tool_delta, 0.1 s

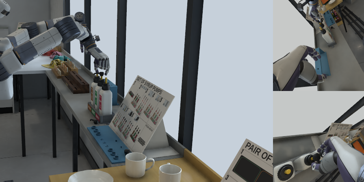R -174 411 1972, 0 100 1, 88 0 -48, 24, tips 16 20 124, 15 74 126, 6 43 74, -10 40 66, -21 40 59. L -315 355 2339, 0 100 0, -58 0 82, 52, tips 15 -13 124, 23 -81 126, 6 -81 125, -10 -40 66, -21 -39 59. Base. Camera 659, 1 25 97, 100 -4 0

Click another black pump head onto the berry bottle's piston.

R500500497500500500499t500500500i500500500m500501500r500500500l500500500 L500500500500500500499t500500500i500500500m499500500r500500500l500500500 B500500500
